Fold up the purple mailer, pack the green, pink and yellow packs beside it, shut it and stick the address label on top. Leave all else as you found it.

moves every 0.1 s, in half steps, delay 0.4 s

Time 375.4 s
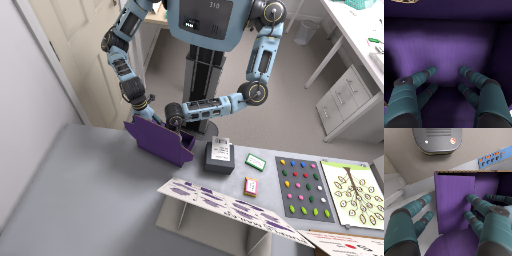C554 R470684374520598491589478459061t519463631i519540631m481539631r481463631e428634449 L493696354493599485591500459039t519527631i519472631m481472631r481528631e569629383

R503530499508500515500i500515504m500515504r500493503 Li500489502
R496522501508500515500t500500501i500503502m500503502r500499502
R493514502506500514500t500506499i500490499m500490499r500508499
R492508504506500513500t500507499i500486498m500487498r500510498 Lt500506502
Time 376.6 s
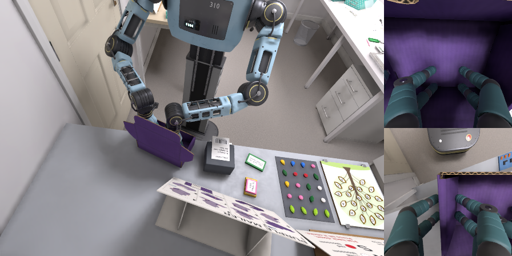C554 R468693375502600499591498458024t519480630i519520630m481519630r481481630e433635444 L493696354493599485591500459040t518527631i519471631m481472631r481528631e569629383

R495498503t500505498i500484494m500484494r500511496 Lt501507501
Rt500506498i500483494m500483494r500512496
Ri500482493m500482493r500513495 Lt501508501
Rt500507497i500481492m500481492r500514494 Lt500508501i500493501
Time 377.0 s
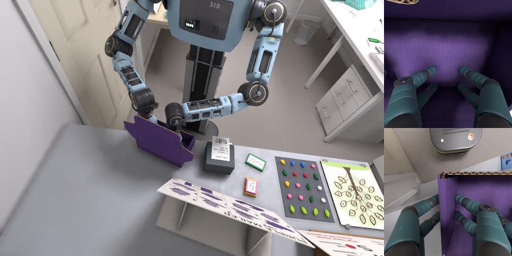C554 R468693375500600499591500458019t519483629i519518630m481518630r481483630e432635444 L493696354493599485591501459040t518527631i519471631m481472631r481528631e569629383

Rt500508497i500480491m500480491r500515493
Ri500479491m500479491r500517493 Li500494501
Rt500509496i500478490m500478490r500517492
Rt500509496r500518492
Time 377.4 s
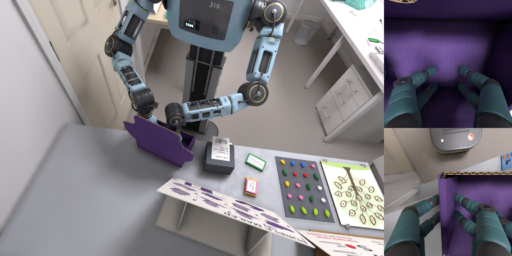C554 R468693376500600499591499458017t519484629i519518630m481517630r481484630e432635444 L493696354493599485591501459041t519527631i519470631m481472631r481528631e569629383

Rt500511496i500482492m500482492r500520491
Rt500511496r500520490 Lt500507502
Rt500512496i500482492m500482491r500521489 Li500494502
R503496499t500512495i500481490m500481490r500522488
